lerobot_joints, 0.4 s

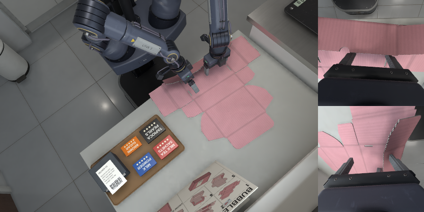R joints -23 38 6 115 -53 25 -10, 431 -5 64, 29 17 -94, -95 14 -27, 109. L joints -12 40 -5 109 -29 36 26, 434 150 15, 1 0 -100, 11 99 0, 89. Torso joints 479. Base. Camera 822 -305 1051, -37 12 -92, 61 78 -14
{"right_j1.pos": -23.3, "right_j2.pos": 38.1, "right_j3.pos": 5.9, "right_j4.pos": 115.5, "right_j5.pos": -53.2, "right_j6.pos": 24.9, "right_j7.pos": -10.2, "right_grip.pos": 99, "left_j1.pos": -11.7, "left_j2.pos": 40.2, "left_j3.pos": -5.1, "left_j4.pos": 109.3, "left_j5.pos": -28.6, "left_j6.pos": 36.5, "left_j7.pos": 25.6, "left_grip.pos": 81, "t1.pos": 478.7, "forward.pos": 0.0, "left.pos": 0.0, "turn_left.pos": 0.0}

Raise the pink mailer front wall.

{"right_j1.pos": -28.3, "right_j2.pos": 33.1, "right_j3.pos": 4.0, "right_j4.pos": 120.9, "right_j5.pos": -55.0, "right_j6.pos": 24.5, "right_j7.pos": -4.7, "right_grip.pos": 98, "left_j1.pos": -11.0, "left_j2.pos": 41.1, "left_j3.pos": -5.0, "left_j4.pos": 109.5, "left_j5.pos": -28.8, "left_j6.pos": 35.5, "left_j7.pos": 24.9, "left_grip.pos": 82, "t1.pos": 477.3, "forward.pos": 0.1, "left.pos": -0.1, "turn_left.pos": 0.0}
